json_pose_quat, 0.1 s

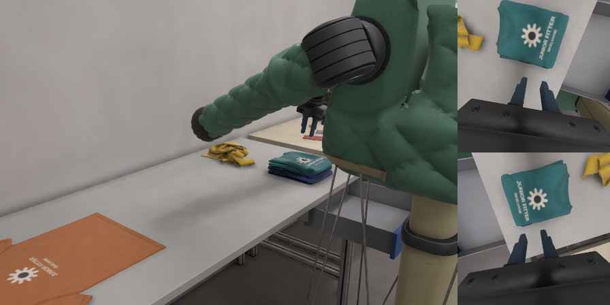R 475 -534 1025, 20 8 -98, 98 1 20, 28. L 473 -361 1025, 20 -7 -98, -98 -2 -20, 28. Base. Camera -352 1113 1473, 61 -73 -31, -77 -64 0
{"right": {"position": [0.475, -0.534, 1.025], "rotation": [0.046, 0.696, 0.709, 0.099], "gripper": 0.028}, "left": {"position": [0.473, -0.361, 1.025], "rotation": [0.045, -0.709, 0.697, -0.095], "gripper": 0.028}, "base": [0.000, 0.000, 0.000]}

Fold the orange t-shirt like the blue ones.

{"right": {"position": [0.504, -0.535, 1.049], "rotation": [0.005, 0.704, 0.708, 0.059]}, "left": {"position": [0.503, -0.352, 1.051], "rotation": [0.006, -0.711, 0.701, -0.059]}}
